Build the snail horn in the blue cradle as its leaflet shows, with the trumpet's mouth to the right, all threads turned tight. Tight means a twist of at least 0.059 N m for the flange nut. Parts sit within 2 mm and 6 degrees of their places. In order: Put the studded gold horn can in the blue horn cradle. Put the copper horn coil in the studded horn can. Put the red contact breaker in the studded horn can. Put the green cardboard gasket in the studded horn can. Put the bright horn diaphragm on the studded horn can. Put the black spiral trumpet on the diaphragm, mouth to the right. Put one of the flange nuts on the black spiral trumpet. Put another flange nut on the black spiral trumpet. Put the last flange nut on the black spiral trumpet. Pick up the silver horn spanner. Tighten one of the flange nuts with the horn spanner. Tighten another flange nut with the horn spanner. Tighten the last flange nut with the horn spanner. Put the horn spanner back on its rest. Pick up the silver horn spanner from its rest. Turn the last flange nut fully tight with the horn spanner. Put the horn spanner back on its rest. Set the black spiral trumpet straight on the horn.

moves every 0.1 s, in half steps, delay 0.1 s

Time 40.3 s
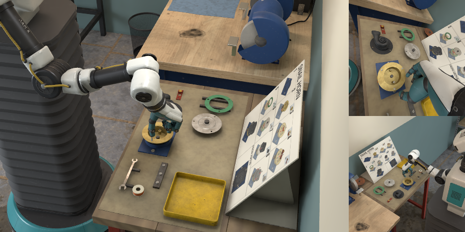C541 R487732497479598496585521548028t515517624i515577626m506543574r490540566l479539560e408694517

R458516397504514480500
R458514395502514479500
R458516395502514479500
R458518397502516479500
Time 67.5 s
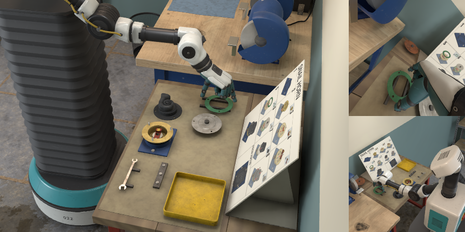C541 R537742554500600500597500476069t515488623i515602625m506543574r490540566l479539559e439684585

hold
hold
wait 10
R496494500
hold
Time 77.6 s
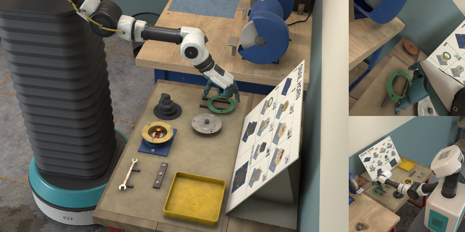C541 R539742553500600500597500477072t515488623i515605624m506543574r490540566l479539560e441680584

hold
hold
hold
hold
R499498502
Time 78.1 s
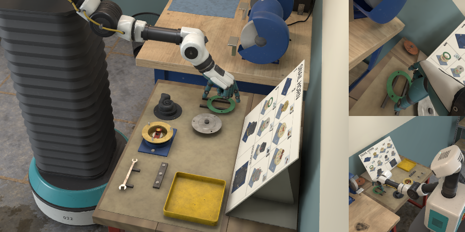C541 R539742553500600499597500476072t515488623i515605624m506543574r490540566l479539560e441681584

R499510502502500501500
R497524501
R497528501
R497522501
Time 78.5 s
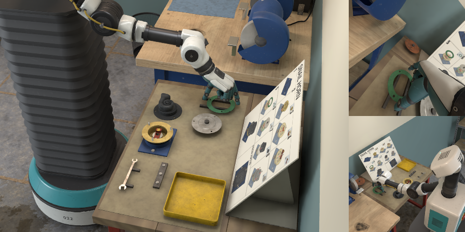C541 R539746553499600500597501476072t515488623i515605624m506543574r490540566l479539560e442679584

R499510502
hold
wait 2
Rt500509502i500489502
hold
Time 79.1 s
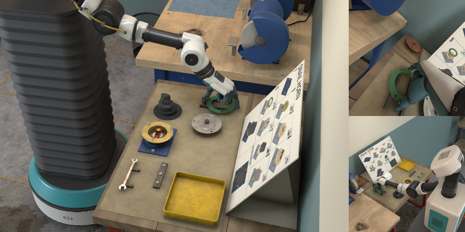C541 R539748553499600500597501476072t515488623i515605624m506543574r490540566l479539560e443678583

Rt500508501i500491501
Rt500506502i500495502m500500499r500500499
Rt500509502i500492502m500500497r500500497l500500497
Rl501500497
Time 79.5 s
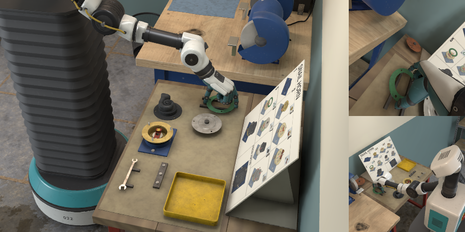C541 R539748553499600500597501476065t515491624i515600625m506543574r490540566l479539560e443678583

R497496503m500500497r500500497
R497486501m500500497r500500497l501501498
R499472502
R499458502m500500497r500500497l500500498
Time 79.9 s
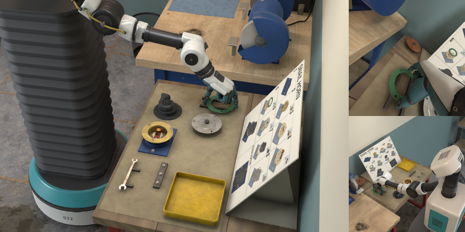C541 R539746553499600500597501476065t515492624i515600625m506543570r490540562l479540556e443679583

R497456503m500500497r500501498l500500498
R497468503
hold
Rm500501499r499501499l500501499
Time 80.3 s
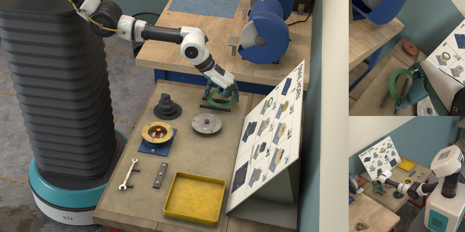C541 R539740553500600500597500476065t515492624i515600625m506543567r491541560l479540554e441681584

hold
hold
R479492487500504500500
R450484463500508500500
R424480443500512500500
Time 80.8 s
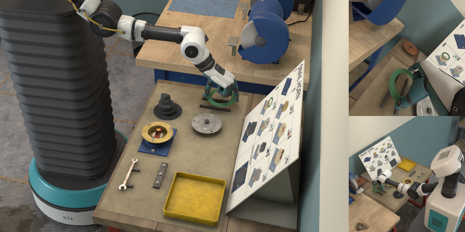C541 R539740552499600500597501476065t515492624i515600625m506544566r490541559l478541553e441681584

R416478436500514500500
R416482436500514500500
R418484437500514500500
R418486437500514500500
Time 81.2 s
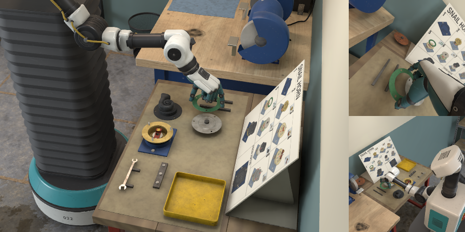C541 R524737541500600500595500468065t515492624i515600625m506544566r490541559l478541553e427692578

R418486437499514502500
R416488436499514502500
R416488436499512502500
R416488436500512500500
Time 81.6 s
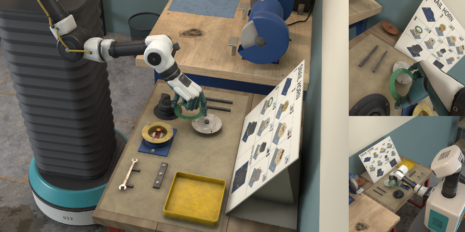C541 R509735528500600500591500459065t515492624i515600625m506544566r490541559l478541553e414697569

R416486436500514500500
R418494437500514500500
R419508439499514502500
R437514453499510502500
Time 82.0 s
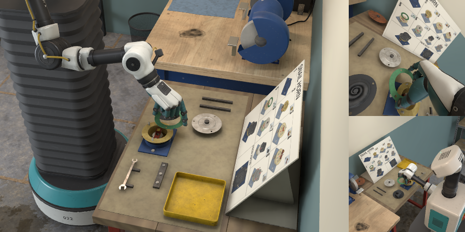C541 R493733516500600500587500451065t515492624i515600625m506544566r490541559l478541553e398698557

R467508476
hold
hold
hold
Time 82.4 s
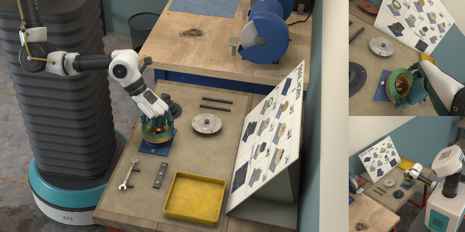C541 R485735509499600500585501447065t515492624i515600625m506544566r490541559l478541553e390696551

hold
hold
R499498502
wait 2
R501498503
R499502502
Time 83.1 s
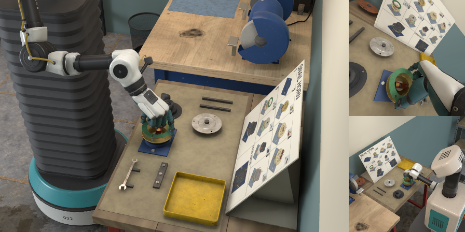C541 R485736509499600500585501447065t515492624i515600625m506544566r490541559l478541553e390696551

R499508504
R499512504
R499514504
R499512502
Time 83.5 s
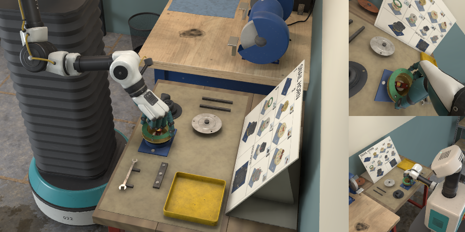C541 R485738510499600500585501447065t515492624i515600625m506544566r490541559l478541553e391697552

R499510502
R499506502
R499502502
hold
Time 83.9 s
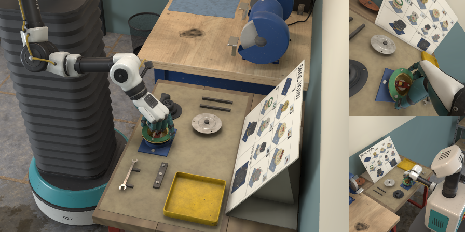C541 R485740509499600500585501448065t515491624i515600625m506544566r490541559l478541553e391697553

hold
R499502502t501504501i500496501
Rt501500500i500499500
R499504502t500498500i500502500
Rt500497499i500504499
R499496502t500497499i500506498m500500502r500500502l500499501
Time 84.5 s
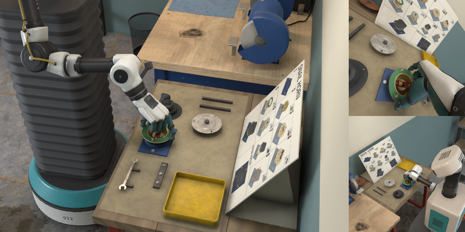C541 R485740509499600500585501448069t515489623i515602625m506544566r490541559l478541553e391697553

R501486503i500504499m500499505r500499504
R501476503t500499500i500502500m500500506r500499504l501498503
R499470502m500500505r500499505l501498503
R499460502t500501501m500500504r500500502l501499503
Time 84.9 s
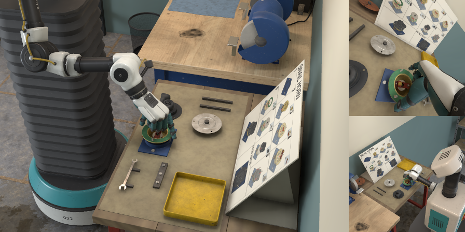C541 R485738509499600500585501447074t515486622i515607623m506544571r490540563l479539555e391697553

R499456502r500500502
R499466502l500500502
Ri500501500r500500501
Rr500500501
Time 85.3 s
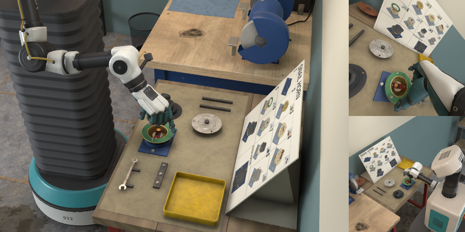C541 R485732509499600500585501447071t515488623i515605624m506544574r490540565l479539558e390696550

Rl500500501
hold
R522496511500492500500t500517502i500489502
R559496526500480500500i500484502
R593498537501468498500t500514501i500485501
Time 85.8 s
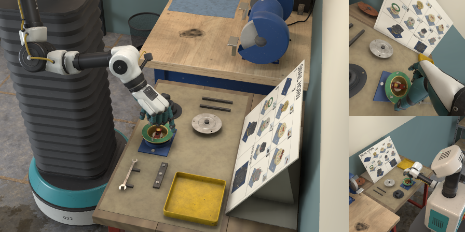C541 R486732510499600500586501448066t515492624i515602625m506544574r490540566l478539559e391696551

R608502543501464498500t500510500i500489500
R608506543500464500500t500511500i500490500
R605510545500464500500t500512500i500489500
R604514542499464497500t500510500i500489500
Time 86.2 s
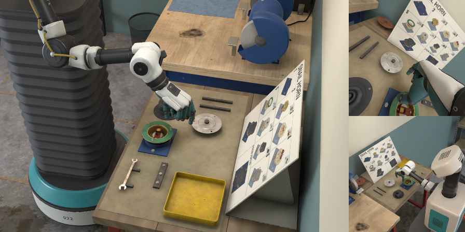C541 R504733517499600500595501468039t515510625i515584626m506544574r490540566l478539559e410694558

R602518541499464497500t500509500i500488500
R581514535499472497500t500508500i500494500
R545506522500484500500t500503500i500495500
Ri500496499
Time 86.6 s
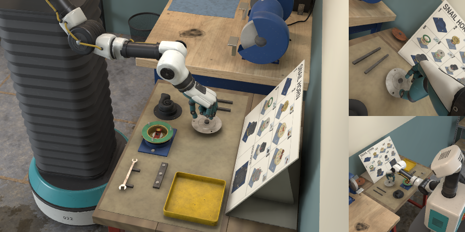C541 R523737524499600501600501491020t515522625i515571626m506544574r490540566l478539559e430684563

Rt501505498i501492498m500500499r500500499l501501499
Rt501502500i500499500m500500501r500501500l501500500
Rt500501500m500500501r500501500
R499496502r500500501l500500501
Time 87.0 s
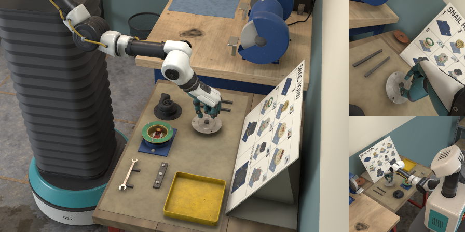C541 R525737525499600500600501493014t515526624i516566625m506543574r490540566l479539559e432683564

hold
hold
hold
hold
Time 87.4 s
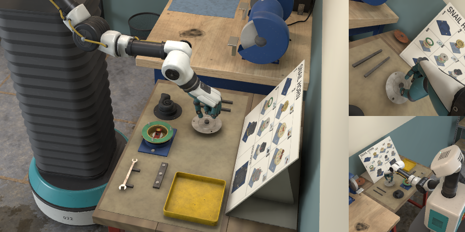C541 R525737525499600500600501493015t515525624i516568626m506543575r490540567l479539560e432683564

Rr500500499
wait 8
R497494503
hold
hold
hold
R497510501499500497500
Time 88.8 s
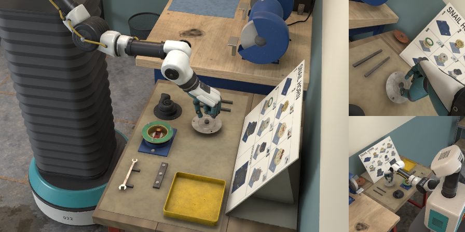C541 R525737525499600500600501493015t515525624i516568626m506543575r490540566l479539560e432683564

R497522501
R497530501
R499520502
R499510502
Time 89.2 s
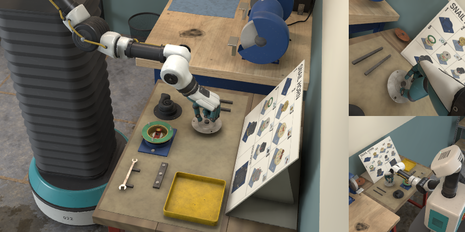C541 R525741525500600500600500493015t515525624i516568626m506543575r490540566l479539560e432683564

R499502504
hold
hold
Rt501505500i500495500
hold
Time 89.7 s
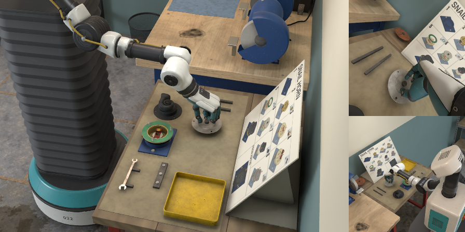C541 R525742525500600500600500493016t515525624i516568626m506543575r490540566l479539560e432683564

Rt500506500i500494500
Rt500505500i500493500
Rt500504500i501493500
Rt500500499i501493500
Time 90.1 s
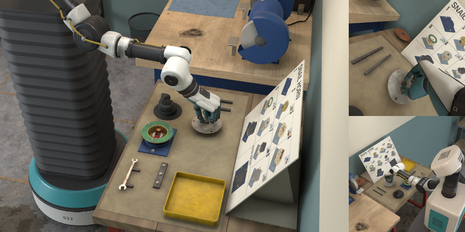C541 R525742525501600500600499493007t515531625i515562626m506543575r490540566l479539560e432683564

Ri501492499
Rt500505499i501494498m500500499l500500499
Rt501512498i501492497m500500497r500500497l500500498
Rt501513497i501493497l501500497
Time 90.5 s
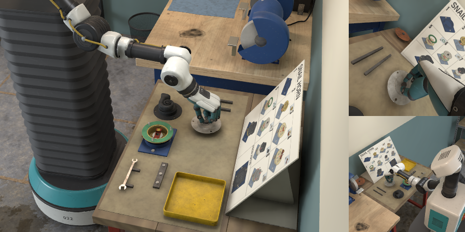C541 R525742525501600500600499493006t515529624i516557626m506543574r490540566l479539560e432683564

Rt501511497m500500497r500500497
Ri501492497m500500497r500500497l501501497
R497492501m500500497r500500497
R497482501m500500497r500500497l500500498
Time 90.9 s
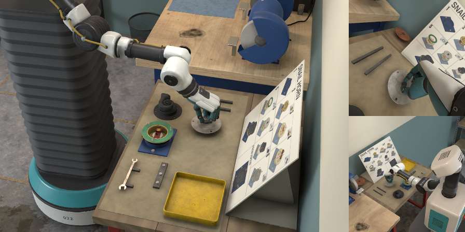C541 R525742525501600500600499493004t515532624i516558626m506544571r490540562l479539556e432683564

R497466501m500500497r500500497l500500498
R499454502
R499456504i502491497m500500497r500501498l500501498
hold
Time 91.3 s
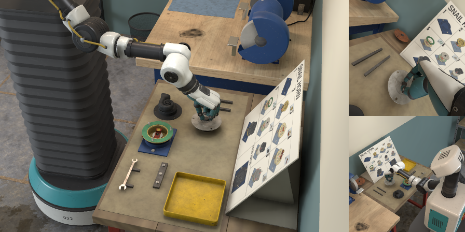C541 R525738525500600500600500493004t515532624i516558626m506544567r490540559l479540553e431684564

Rm500500497r500501498l500501498
hold
hold
R468486489498516499500m500501499r499502499l500501500
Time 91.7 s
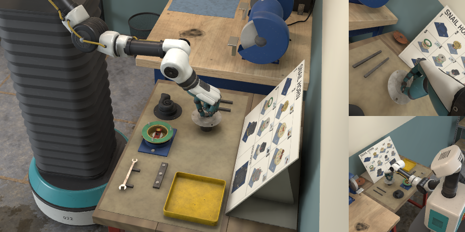C541 R525735525500600500600500493004t515532624i517558626m506544564r490541557l478541551e431684564

R435476478498530499500
R411472470498542499500
R409468468501542498500
R411470469500544500500
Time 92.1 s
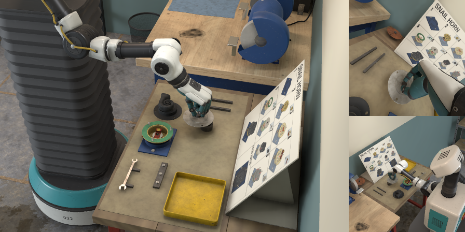C541 R516732521501600499597499477004t515532624i517558626m506545563r490543556l478542551e421691562

R413472469500544500500
R415480470500544500500
R413492469500542500500
R413510469497542501500
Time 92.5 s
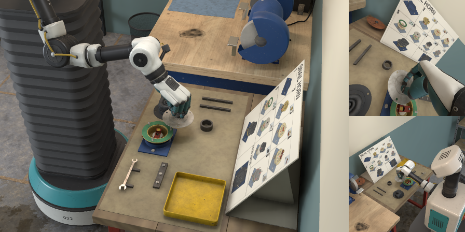C541 R500728515501600499587498451004t515532624i517558626m506545563r490543556l478542551e406696558

R422526473497538501500
R448522484499524502500t502509498
hold
R497498501500502500500
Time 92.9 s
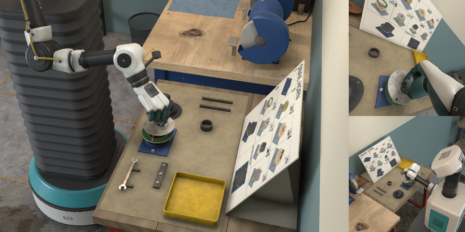C541 R485731509501600498573498431005t515532624i517558626m506545563r490543556l478542551e393698555

hold
hold
hold
hold
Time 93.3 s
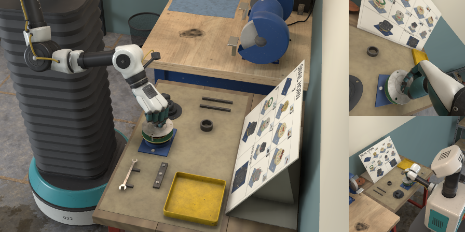C541 R485732509501600498572498431005t516532624i517558626m506545563r490543556l478542551e393698555

R499502502499496502500
R499506502501494503500
R499510502
R499510502
R499512502
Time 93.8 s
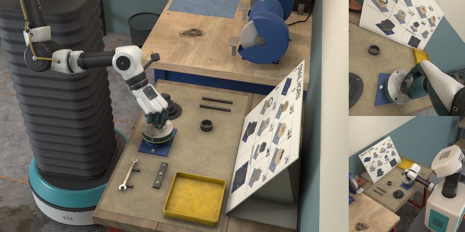C541 R485733509500600498574499433005t516532624i517558626m506545563r490543556l478542551e393698555

R499512502
R499512502
R501512503
hold
